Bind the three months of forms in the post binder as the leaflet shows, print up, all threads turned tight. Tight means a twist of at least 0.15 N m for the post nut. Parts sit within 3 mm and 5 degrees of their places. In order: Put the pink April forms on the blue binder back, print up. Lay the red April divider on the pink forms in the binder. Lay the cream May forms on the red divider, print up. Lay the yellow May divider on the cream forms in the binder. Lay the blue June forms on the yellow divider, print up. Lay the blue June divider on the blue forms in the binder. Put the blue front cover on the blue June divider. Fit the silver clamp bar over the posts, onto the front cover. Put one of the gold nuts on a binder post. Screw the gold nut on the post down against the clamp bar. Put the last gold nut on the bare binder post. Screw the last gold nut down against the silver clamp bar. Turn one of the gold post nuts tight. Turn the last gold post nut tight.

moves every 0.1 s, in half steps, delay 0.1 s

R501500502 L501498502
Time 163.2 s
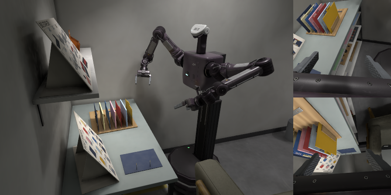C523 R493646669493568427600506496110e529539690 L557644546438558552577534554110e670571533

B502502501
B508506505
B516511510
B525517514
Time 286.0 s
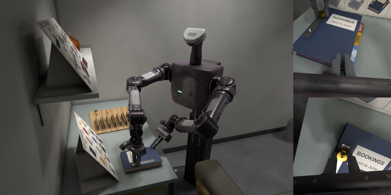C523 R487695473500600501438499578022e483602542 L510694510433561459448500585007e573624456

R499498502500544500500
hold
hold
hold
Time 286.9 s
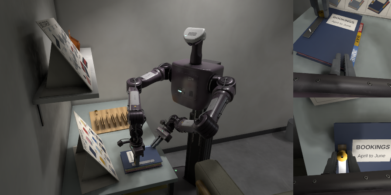C523 R487695473499600500464499593022e483604543 L510694510433561459448500585007e572624457

hold
R503500503500474500500
R503500503501426498500
R502498501501392498500
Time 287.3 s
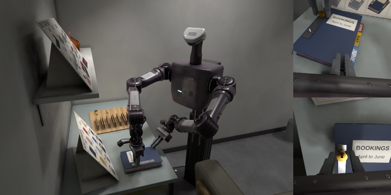C523 R487695473499600500457499590034e483604543 L510694510433561459448500585007e572624457

R502498501500382500500e506472493
R501498502500382500500
R501498502500382500500
R501498502500382500500e509472490
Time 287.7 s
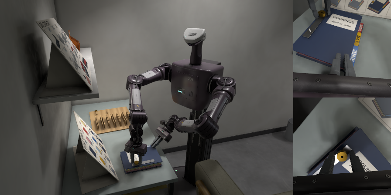C523 R487695473500600500404499527034e483598542 L510694510433561459448500585007e573624456

R499500502500382500500 Le509508498
R499500502500382500500e516470488
R501500502502382501500
R502496501500384500500
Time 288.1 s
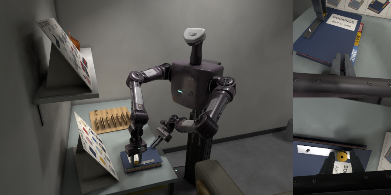C523 R487695473500600500419500442034e485592540 L510694510433561459448500585007e572624457

R501498502500384500500
R501498504500382500500e508492494
R499498502500382500500e503504497
R499500502500382500500e503506497
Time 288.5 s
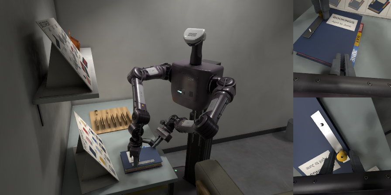C523 R487694473499600500495500400034e487586539 L510694510433561459448500585007e572624457

R501500502500382500500e506500495
R501500502500382500500e503504497
R502498501500382500500e501510498
R499498502500382500500e503504497
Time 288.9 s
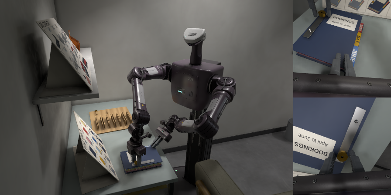C523 R487695473499600500575501434034e487586539 L510694510433561459448500585007e572624457

R499500502500382500500e506500495
R501500502500382500500e503506497
R501498502500382500500e503506497
R499498502500382500500e506502495
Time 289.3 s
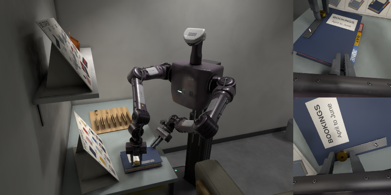C523 R487695473499600500599501517034e487586539 L510694510433561459448500585007e572624457

R501498502502382501500e503504497
R501498502500382500500e503506497
R499500502501382498500
R499500502501382498500
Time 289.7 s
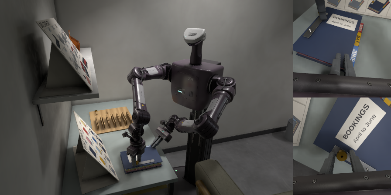C523 R487694473499600500548500588034e487586539 L510694510433561459448500585007e572624457

R502498501500382500500
R501498502500410500466
R501498502500456500500
hold
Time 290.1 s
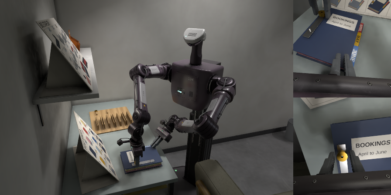C523 R487695473500600500469500595034e491581536 L510694510433561459448500585007e572624457

hold
hold
hold
hold
